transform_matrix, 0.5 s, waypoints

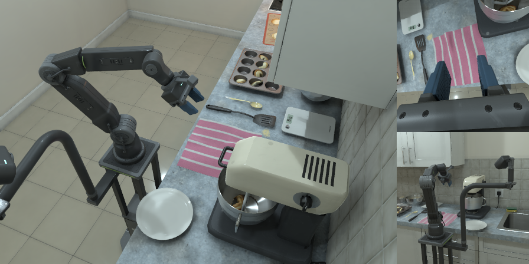R 278 35 340, 66 14 -74, -1 -98 -20, 43. Camera 551 -638 996, -25 63 -73, 93 36 0
matrix: 0.752 -0.011 0.659 0.278 -0.139 -0.980 0.142 0.035 0.644 -0.198 -0.739 0.340; gripper: 0.043

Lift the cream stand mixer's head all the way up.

matrix: 0.546 -0.408 0.731 0.319 -0.676 -0.730 0.098 -0.017 0.494 -0.548 -0.675 0.329; gripper: 0.031
